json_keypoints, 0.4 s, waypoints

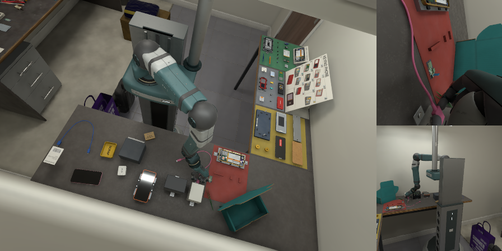R 391 370 36, 57 -5 -82, 3 100 -4, 5, tips 18 33 107, 18 59 108, 6 45 62. Base. Camera 591 208 1102, -45 2 -89, -22 97 14
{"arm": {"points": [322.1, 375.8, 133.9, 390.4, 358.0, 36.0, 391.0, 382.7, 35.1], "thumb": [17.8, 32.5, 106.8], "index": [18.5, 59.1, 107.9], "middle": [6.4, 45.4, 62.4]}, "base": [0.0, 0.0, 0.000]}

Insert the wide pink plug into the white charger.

{"arm": {"points": [322.4, 376.1, 136.7, 390.8, 360.4, 38.9, 391.4, 380.4, 38.1], "thumb": [18.9, 49.0, 97.8], "index": [22.1, 42.1, 96.8], "middle": [6.4, 45.4, 62.0]}}
